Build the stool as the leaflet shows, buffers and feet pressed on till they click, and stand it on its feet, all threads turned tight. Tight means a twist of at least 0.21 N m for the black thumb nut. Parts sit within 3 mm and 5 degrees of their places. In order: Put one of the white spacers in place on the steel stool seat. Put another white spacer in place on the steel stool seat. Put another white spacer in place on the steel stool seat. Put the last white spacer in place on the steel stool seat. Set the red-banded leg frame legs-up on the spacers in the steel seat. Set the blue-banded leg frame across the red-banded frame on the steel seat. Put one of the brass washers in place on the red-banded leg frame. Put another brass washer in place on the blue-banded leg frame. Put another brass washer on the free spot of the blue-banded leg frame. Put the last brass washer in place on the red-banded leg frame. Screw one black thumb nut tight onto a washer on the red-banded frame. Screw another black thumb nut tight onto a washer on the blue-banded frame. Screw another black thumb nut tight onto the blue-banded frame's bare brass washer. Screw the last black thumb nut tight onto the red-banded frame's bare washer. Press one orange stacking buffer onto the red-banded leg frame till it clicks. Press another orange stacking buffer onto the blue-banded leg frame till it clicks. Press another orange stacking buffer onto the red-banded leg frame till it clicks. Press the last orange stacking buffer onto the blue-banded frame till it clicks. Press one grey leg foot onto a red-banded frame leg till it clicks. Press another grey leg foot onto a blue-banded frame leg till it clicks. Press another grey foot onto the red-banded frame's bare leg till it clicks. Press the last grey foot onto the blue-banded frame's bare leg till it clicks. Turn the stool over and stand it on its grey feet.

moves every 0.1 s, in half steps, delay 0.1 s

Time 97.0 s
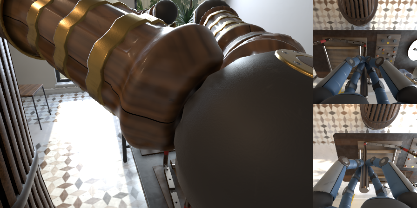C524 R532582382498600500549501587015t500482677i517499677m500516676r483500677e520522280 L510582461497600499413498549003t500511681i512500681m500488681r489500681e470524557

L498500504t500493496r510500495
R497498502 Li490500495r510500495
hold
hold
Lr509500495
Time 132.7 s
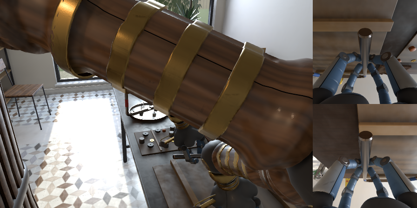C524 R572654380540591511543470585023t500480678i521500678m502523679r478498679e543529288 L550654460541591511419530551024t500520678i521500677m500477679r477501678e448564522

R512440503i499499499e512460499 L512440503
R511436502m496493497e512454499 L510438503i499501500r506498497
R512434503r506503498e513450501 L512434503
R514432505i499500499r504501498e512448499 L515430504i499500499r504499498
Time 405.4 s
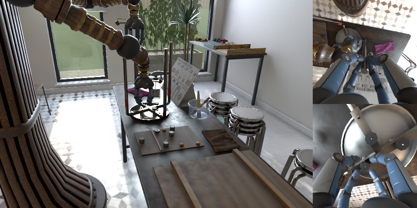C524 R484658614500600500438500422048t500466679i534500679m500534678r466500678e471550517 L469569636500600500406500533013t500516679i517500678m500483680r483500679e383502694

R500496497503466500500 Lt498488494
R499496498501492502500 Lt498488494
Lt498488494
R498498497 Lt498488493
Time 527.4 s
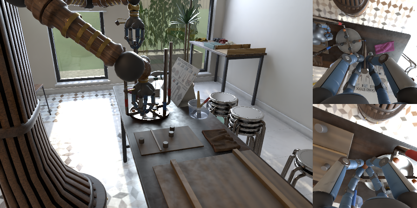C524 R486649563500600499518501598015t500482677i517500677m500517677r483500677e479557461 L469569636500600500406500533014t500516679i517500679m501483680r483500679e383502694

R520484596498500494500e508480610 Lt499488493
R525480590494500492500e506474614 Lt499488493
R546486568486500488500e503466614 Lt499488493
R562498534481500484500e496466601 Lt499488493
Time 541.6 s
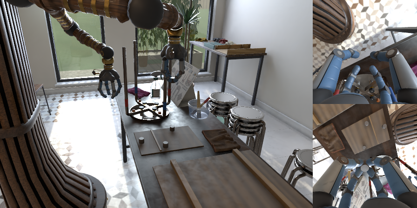C524 R526591541500600500441500581021t500480676i520499677m500520676r479500677e495510441 L427648619500600500449500586051t500536679i536500678m501464679r464500679e352547684

R500392524500498500500e510448525
R498396528e511448532
R499398533e511446539
R500400542e509452547 Le506500498
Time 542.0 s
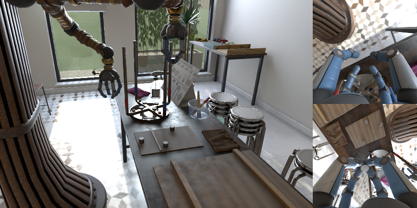C524 R526567548500600500440500580021t500480676i520499677m500520676r479500677e497496446 L427648618500600500449500586051t500536679i536500678m501464679r464500679e352547684

R501402549e508450556
R499412557e507454569
R500418569i478500486m500482490r521499487e505462575
R498432580e503466589
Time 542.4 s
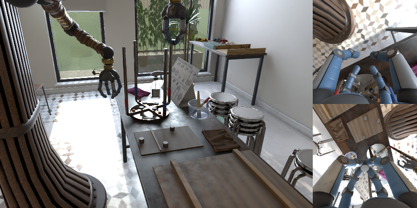C524 R526546560500600500440500580021t500480676i520499677m500520676r479500677e499485457 L427648619500600500449500586051t500536679i536500678m501464679r464500679e352547684

R500446589e499470602
R501464598500502500500e494482608
R500480603e489496611
R500498603e483502613
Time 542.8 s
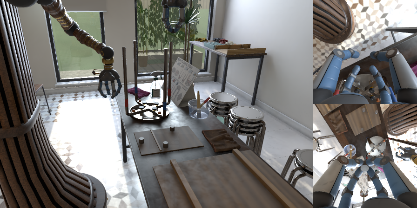C524 R527536582499600500441500581021t500480676i520499677m500520676r479499676e499478479 L427648619500600500449500586051t500536679i536500678m501464679r464500679e352547684

R500508603e476506614
R500514603e468510617
R500516603e459512621
R500520599502502496500e453518623
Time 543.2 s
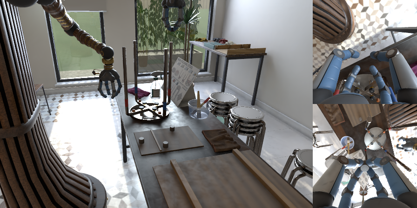C524 R527538606499600500441499581021t500480676i520499677m500520676r479499676e493478504 L427648619500600500449500586051t500536679i536500678m501464679r464500679e352547684

R499526592e444518617
R501530566
R501528539
R501518514
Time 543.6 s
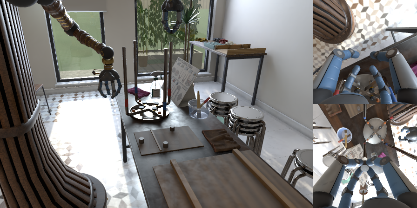C524 R527543625499600500442500581021t500480676i520499677m500520676r479499676e482481529 L427648619500600500449500586051t500536679i536500678m501464679r464500679e352547684

hold
hold
R498500494
hold
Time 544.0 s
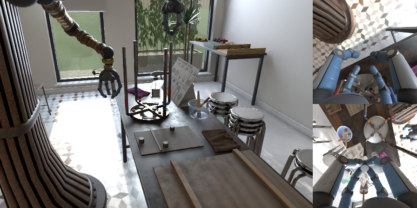C524 R527545626500600500442500581021t500480676i520499677m500520676r479499676e481483531 L427647618500600500449500586051t500536679i536500678m501464679r464500679e352547684

hold
hold
R496498495
hold
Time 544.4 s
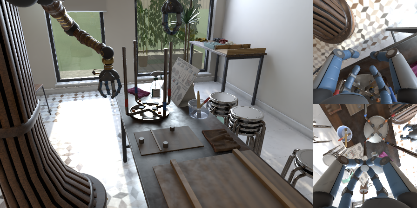C524 R527545626500600500442500581021t500480676i520499677m500520676r479499676e481483531 L427648619500600500449500586051t500536679i536500678m501464679r464500679e352547684

hold
R496514495
R495530496
R495536496
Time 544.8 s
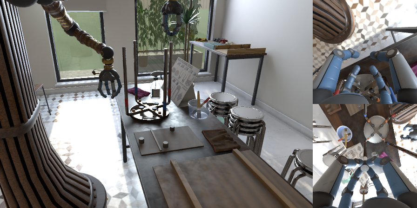C524 R527548626500600500442500581021t500480676i520499677m500520676r479499676e481483531 L427648619500600500449500586051t500536679i536500678m501464679r464500679e352547684

R495534496
R495528496
R498520497
R498514497
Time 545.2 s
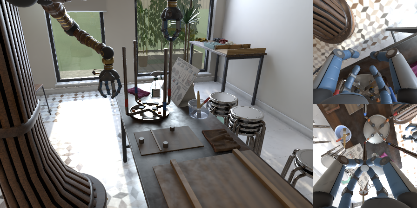C524 R527555626500600500442500581021t500480676i520499677m500520676r479499676e482488530 L427648619500600500449500586051t500536679i536500678m501464679r464500679e352547684

R496510495
R496506495
hold
R497502500
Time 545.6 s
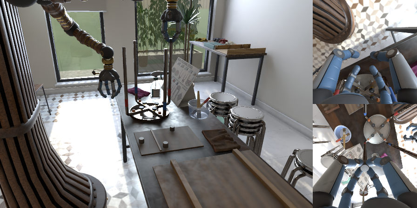C524 R527557626500600500442500581021t500480676i520499677m500520676r479499676e482490530 L427648618500600500449500586051t500536679i536500678m501464679r464500679e352547684

hold
R498500497t500515491i474500483m499479488r526499484
R498504497t500519489i469500479m499474484r530499480
R498512497t500519488i468500478m499473483r531499479
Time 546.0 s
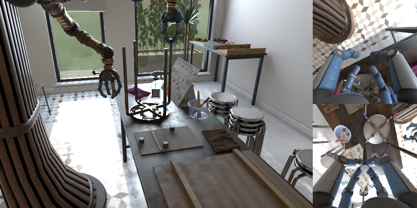C524 R527557626500600500442500581021t500480676i520499677m500520676r479499676e482490530 L427648619500600500449500586051t500536679i536500678m501464679r464500679e352547684

R498514497
R498514497
R498514497
R498514497e493506515
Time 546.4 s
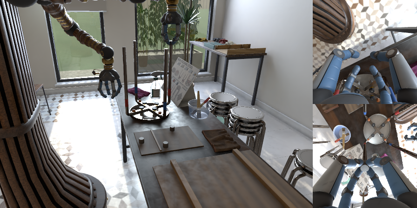C524 R527560626500600500442500581020t500480676i519499676m500520676r480499676e482492530 L427648619500600500449500586051t500536679i536500678m501464679r464500679e352547684

R498522497e493508515
R498526497
R498526497t500519488i469501479m500471480r531501480
hold
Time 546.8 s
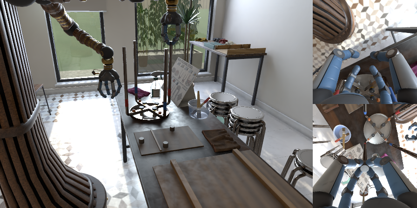C524 R527561626501600501442500581020t500480676i519499676m500520676r480499676e482491531 L427647618500600500449500586051t500536679i536500678m501464679r464500679e352547683

R499518498
R498510497
R498504497
R498498497
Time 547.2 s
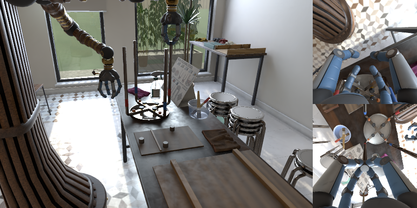C524 R527561626501600500442500581020t500480676i519499676m500520676r480499676e482491531 L427648619500600500449500586051t500536679i536500678m501464679r464500679e352547683

R498496497
hold
hold
Rt500510495i483501491m500485492r516501491
Rt500500499i499500500m500499500r501500500
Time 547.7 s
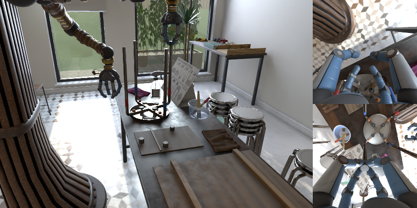C524 R527561626500600500442500581020t500480676i519499676m500520676r480499676e482491530 L427647619500600500449500586051t500536679i536500678m501464679r464500679e352547684

Rt500499500i501500500m500501500r499500500
R498494497t500499499i501500499m500501499
R498476497t500499499i501500499m500501499r499500499
R495452494t500498499i501500499m500502499r498500499
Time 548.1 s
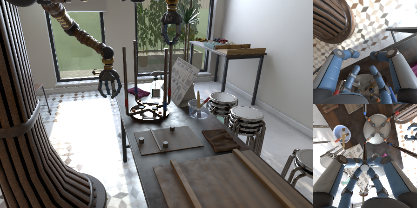C524 R527559626500600500442500581026t500477676i523499677m500522676r477499677e482490530 L427648619500600500449500586051t500536679i536500678m501464679r464500679e352547683

R489434478500504500500t500499500
R482432458500506500500t500498501i504501500m500503501r496500501e522464465
R478448435501510502500t500497502i505501502m500504502r496501502e536468430
R472468417501512502500t500496502i505501502m500505502r496501502
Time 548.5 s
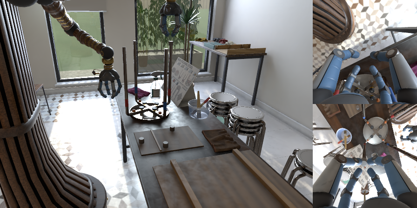C524 R524546618501600501446500584031t500474677i526500677m500525676r474499677e488482518 L427648619500600500449500586051t500536679i536500678m501464679r464500679e352547684

R468482405500514503500i504500502m500504502r497501502
R463486401500514503500t500498501
R461488398500516503500t500498501m500502501r498500501e528494399
R460490396498516504500e520492402
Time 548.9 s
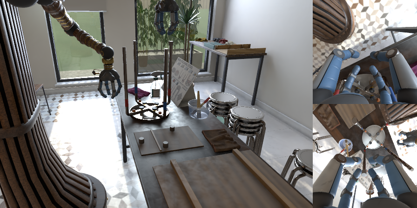C524 R517542597501600501456499590038t500471678i529500679m500529678r471500679e497481493 L428648618500600500449500586051t500536679i536500678m501464679r464500679e352547684

R461492398498516504500e515498408
R461496398500514503500e511502409
R462502396500512503500e506504405
R462510396498512504500e501510406
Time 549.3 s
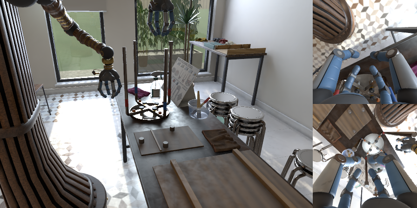C524 R509541578501600501464499593040t500470679i529500679m500530678r470500679e499480476 L427648619500600500449500586051t500536679i536500678m501464679r464500679e351547684

R464520398497510502500e497516411
R463530401498506501500e493518411
R464542405500504503500e489526409
R466552409e486536416
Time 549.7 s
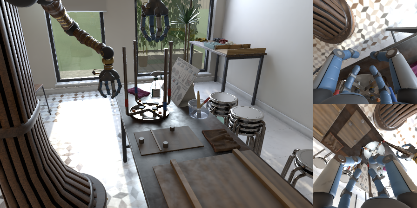C524 R502547556501600501471499596040t500470679i529500679m500530678r470500679e498482454 L427648619500600500449500586051t500536679i536500678m501464679r464500679e352547684

R468562415498498501500e484538423
R471568422498494501500e483542431
R474576430498490501500e482544441
R476584439498488501500e480548445
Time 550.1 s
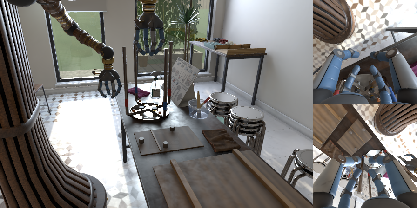C524 R495563536501600501467500594040t500470679i529500679m500530678r470500679e493492432 L427647619500600500449500586051t500536679i536500678m501464679r464500679e352547683

R479590446498488501500e481554452
R482590451500486500500e480548458
R483594456500486500500e480550465
R484594460500486500500e479550468
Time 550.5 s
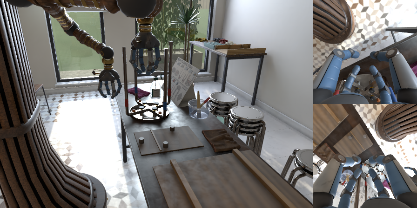C524 R491584525500600500457500590040t500470679i529500679m500530678r470500679e489503421 L427647618500600500449500586051t500536679i536500678m501464679r464500679e352547684

R485596462500486500500e480550475
R487598465500488500500e480550480
R488598469500490500500e481550484
R487600472500492500500e482550488
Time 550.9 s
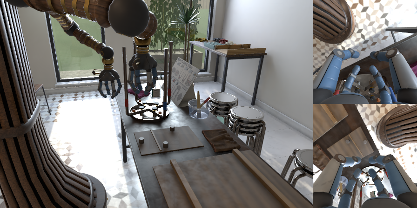C524 R488604519499600500449499586040t500470679i529500679m500530678r470500679e485512417 L427647618500600500449500586051t500536679i536500678m501464679r464500679e352547684

R490600475500492500500
R492600479500492497500
R492602481500494497500
R492602486500496500500
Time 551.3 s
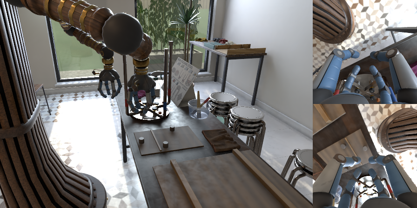C524 R486630513500600500444500583040t500470679i529500679m500530678r470500679e480527415 L427647618500600500449500586051t500536679i536500678m501464679r464500679e352547684

R495600489500496500500e488548514
R497596492e489546515
R496580495e489542515
R495558496
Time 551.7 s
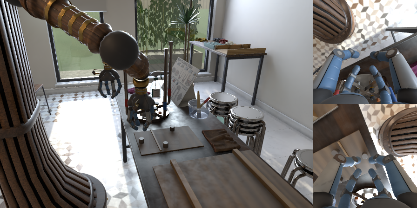C524 R486652512499600500442499582040t500470679i529500679m500530678r470500679e477537418 L427648618500600500449500586051t500536679i536500678m501464679r464500679e352547684

R496532498
R499510498
hold
hold
hold
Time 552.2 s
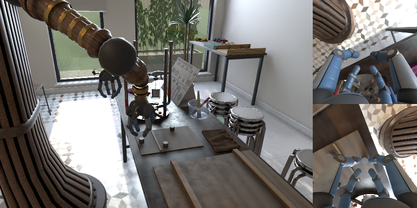C524 R486656512500600500442500582040t500470679i529500679m500530678r470500679e476540418 L427648618500600500449500586051t500536679i536500678m501464679r464500679e352547684

hold
R500498500
R502498499
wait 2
R499516498
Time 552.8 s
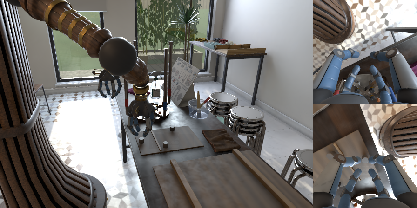C524 R486656512500600500442500582040t500470679i529500679m500530678r470500679e476539418 L427648618500600500449500586051t500536679i536500678m501464679r464500679e352547684

R500534500
R500540500
R499534498
R496526498
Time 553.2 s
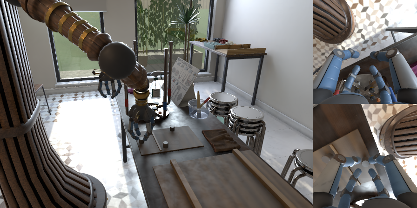C524 R486664512499600500442500582040t500470679i529500679m500530678r470500679e475544421 L427648618500600500449500586051t500536679i536500678m501464679r464500679e352547684

R497516500
R499508498
hold
hold
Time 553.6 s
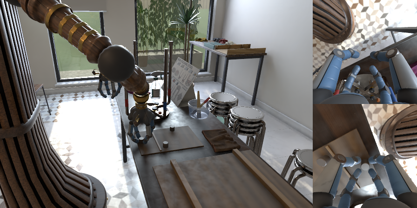C524 R486666512499600500442500582040t500470679i529500679m500530678r470500679e474545421 L427648618500600500449500586051t500536679i536500678m501464679r464500679e352547684

hold
R499496498t500506500i495500500m500495500r506500500
Rt500511500i489500500m500490500r511500500
Rt500506500i494500500m500494500r506500500
R497500500t500505497i491500496m500492496r509500496
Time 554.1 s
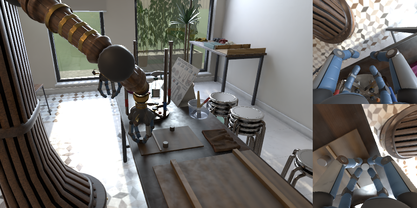C524 R486666512500600500442500582026t500478679i523500679m500524679r477500680e474545421 L427648618500600500449500586051t500536679i536500678m501464679r464500679e352547684

Rt500511494i483500491m500483491r517500490
R499500498t500517490i475500485m500475486r525500485
Ri475501485
Rt500516491
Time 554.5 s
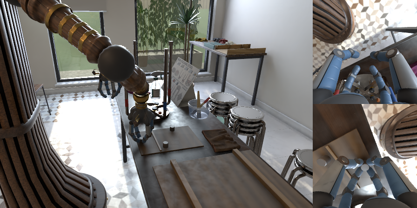C524 R486666512500600500442500582022t500480678i521499678m501521678r480500678e474545421 L427648618500600500449500586051t500536679i536500678m501464679r464500679e352547684

R499498498
R499488498m499477486
R499476498
R500462500
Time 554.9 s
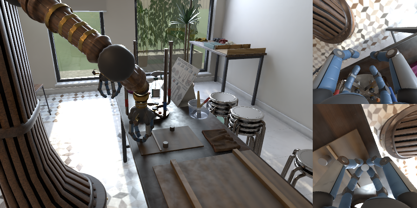C524 R486664512500600500442500582021t500480677i521499678m500521678r480500678e475544420 L427648618500600500449500586051t500536679i536500678m501464679r464500679e352547684

R498446501
R495426511
R494410522e525456504
R495402531e530452511
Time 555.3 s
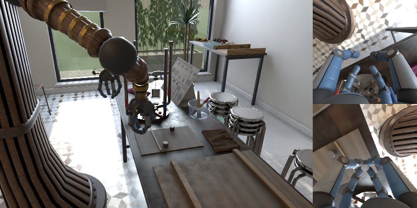C524 R486648514500600500442500582021t500480677i521499678m500521678r480500678e478536419 L427648618500600500449500586051t500536679i536500678m501464679r464500679e352547684

R495398533e528456515
R494398536e528456519
R494400539e529456523
R493400542
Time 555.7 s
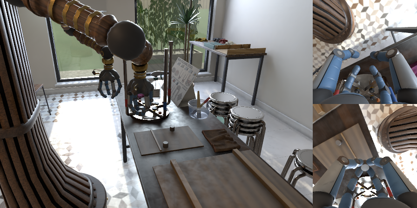C524 R485626522500600500442500582021t500480677i521499678m500521678r480500678e484526422 L427648618500600500449500586051t500536679i536500678m501464679r464500679e352547684

R492400543
R492400543
R493402545e529454541
R492402547e529452548
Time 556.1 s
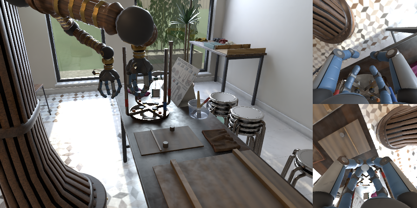C524 R483603532500600500442500582021t500480677i521499678m500521678r480500678e490517429 L427648618500600500449500586051t500536679i536500678m501464679r464500679e352547684

R492402547e527454547
R492404547e524454547
R491404549e523450552
R492404550
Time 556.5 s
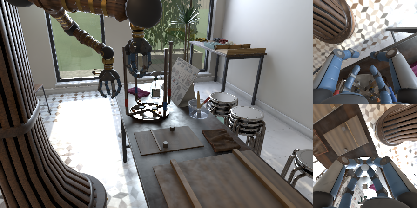C524 R482585542500600500442500582021t500480677i521499678m500521678r480500678e494508437 L427648619500600500449500586051t500536679i536500678m501464679r464500679e352547684

R491406553
R492408557
R490412561e515452568 Le503502498
R491416566e511450573 Le503502498
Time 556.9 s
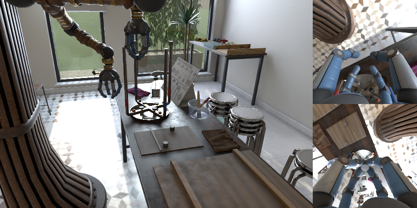C524 R480564554500600500442500582021t500480677i521499678m500521678r480500678e498498450 L427648619500600500449500586051t500536679i536500678m501464679r464500679e352547684

R489420570e507452579
R488426575
R487432581
R486444587
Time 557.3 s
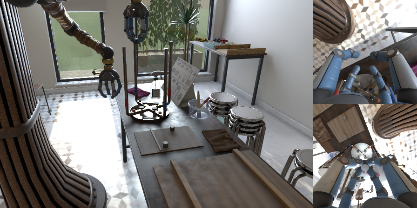C524 R478547571500600500442500582021t500480677i521499678m500521678r480500678e500487467 L427648619500600500449500586051t500536679i536500678m501464679r464500679e351547683

R485454592e490470599
R486466597e485476599
R485478599e481486600
R484492600e476498601
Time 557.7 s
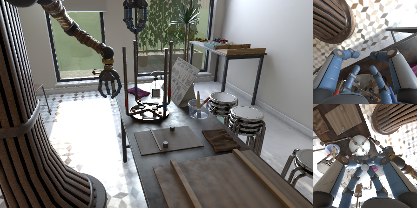C524 R475537596499600499442500582021t500480677i521499678m500521678r480500678e496479495 L427648619500600500449500586051t500536679i536500678m501464679r464500679e352547683

R485502602e471502600
R485510602e465502599
R485512602
R484516598
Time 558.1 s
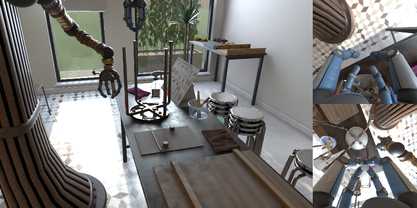C524 R471539620499600499442500582021t500480677i521499678m500521678r480500678e488480517 L427648619500600500449500586051t500536679i536500678m501464679r464500679e352547683

R487522588m500476486r522499487
R491526566e464512560
R494528539
R498518514
